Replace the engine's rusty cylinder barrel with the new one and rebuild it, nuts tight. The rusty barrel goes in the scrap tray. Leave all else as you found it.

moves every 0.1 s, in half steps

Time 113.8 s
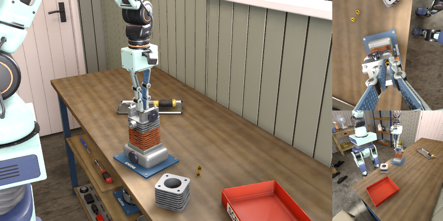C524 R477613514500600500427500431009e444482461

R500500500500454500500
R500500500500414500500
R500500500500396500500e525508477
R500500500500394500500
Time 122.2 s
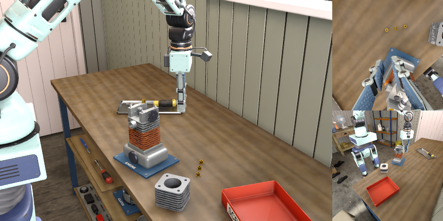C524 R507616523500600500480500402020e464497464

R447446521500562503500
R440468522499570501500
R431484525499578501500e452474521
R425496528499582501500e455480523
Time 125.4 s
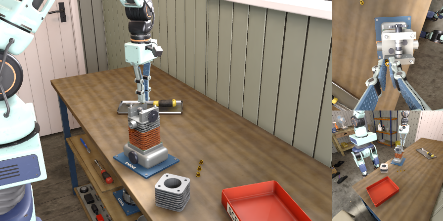C524 R478614534500600500451500413009e449489472

R500498500501390501500
R500498500501392501500
R500498500501392501500e531512477
R499498499501392499500
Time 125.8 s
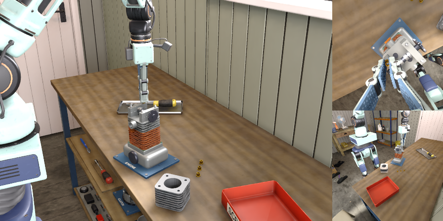C524 R478614534500600499530499405009e455492468

R499498499501392499500
R499498499501390501500e535518475
R499498499499390501500
R499498499500392500500
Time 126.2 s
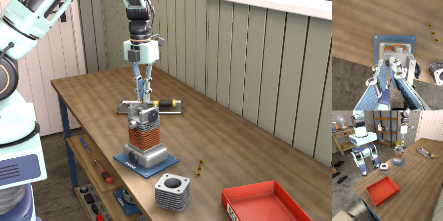C524 R478614534500600500590499457009e462495463

R499498499500392500500e534524477
R500498497500390500500
R500498497501390501500
R501498499500392500500
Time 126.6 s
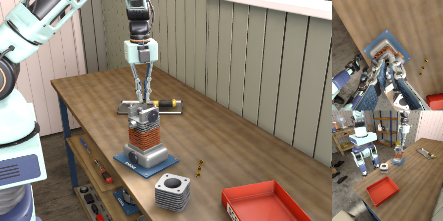C524 R477614534500600500593500537009e469500459

R501498499500392500500e531530480
R501498499500390500500
R501498499500390500500
R501496499500390500500
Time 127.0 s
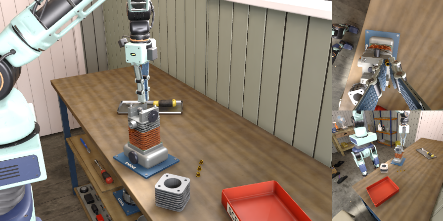C524 R477614534500600500536500593009e475507455

R501496499501392499500e529534481
R501496499503392500500
R503496500501392501500
R503496500500392500500
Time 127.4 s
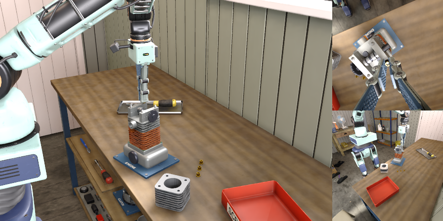C524 R477614534500600500456500590009e481514452

R503496500501398499510e518530487
R501496501501436499508
hold
R497502500500496500500
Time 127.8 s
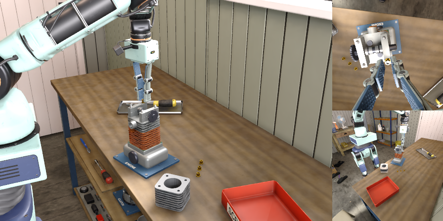C524 R478614534500600500426500567017e483518450

hold
hold
hold
hold
hold
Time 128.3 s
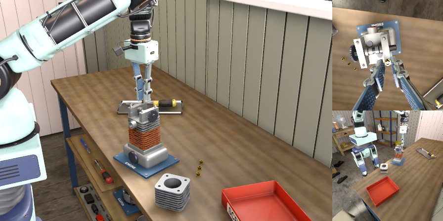C524 R477614534500600500425500567017e483518450

R500500500500546500500
R500500500500590500500
R499498501500606500500e482470510
R499500501500608500500
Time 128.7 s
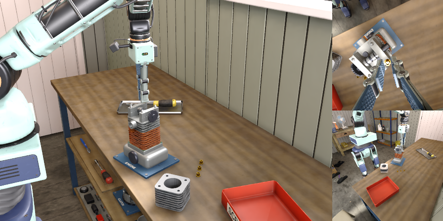C524 R477614534501600500479500598017e480513452

R500500500499608501500
R500500500499606501500
R501500501500608500500e476472513
R500500500500608500500
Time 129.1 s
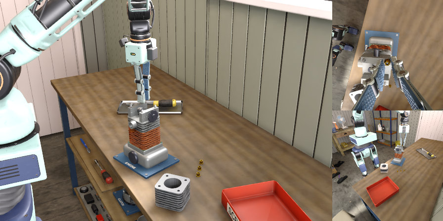C524 R478614534500600500556500583017e475506455

R499500499500606500500
R500500500500606500500
R500500500499606501500e475476517
R500500500499608501500
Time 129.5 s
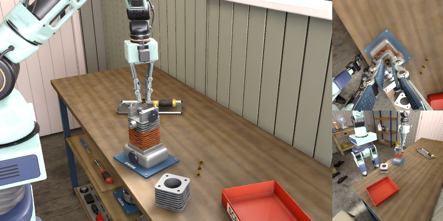C524 R478614534500600500599500517017e469500459

R500500500500606500500
R500498500500606500500e472480517
R500498500500606500500
R500500500500608500500
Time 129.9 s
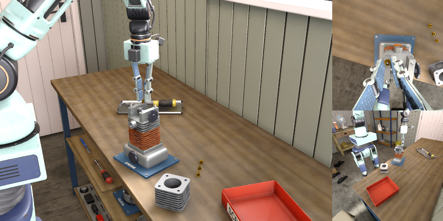C524 R478614534500600500581500441017e462495463

R500500500499608501500
R500500500499606501500e476488519
R500500500500606500500
R499502499500608500500
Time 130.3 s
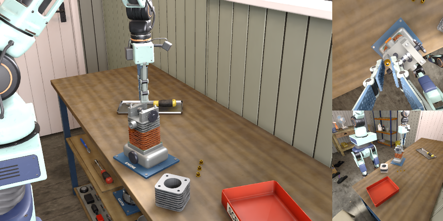C524 R477614534500600500513500401017e456492467

R500500500500608500500
R501500501499606501500e476492519
R500500500497604500500
R501500499499606499500
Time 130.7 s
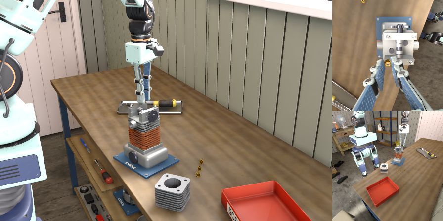C524 R478614534500600500438500422017e450490472

R500500500500606500500
R500500500500600500500e479494513
R500500500500562500500
hold
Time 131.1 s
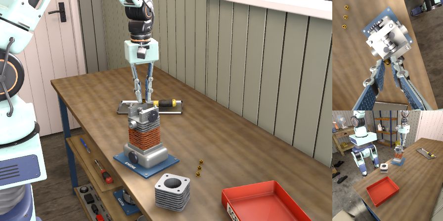C524 R477614534500600501405500469017e445488474

hold
R500500500500500500483
hold
hold
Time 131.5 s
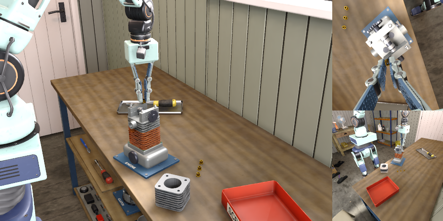C524 R477614534500600501405500470010e445488474

hold
hold
hold
R500500500500492500500
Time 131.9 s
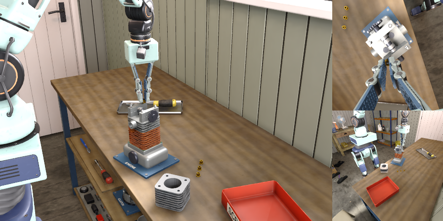C524 R477614534500600501405500469009e445488474

R500500500500454500500
R500500500500414500500
R500500500500398500500
R500500500500394500500
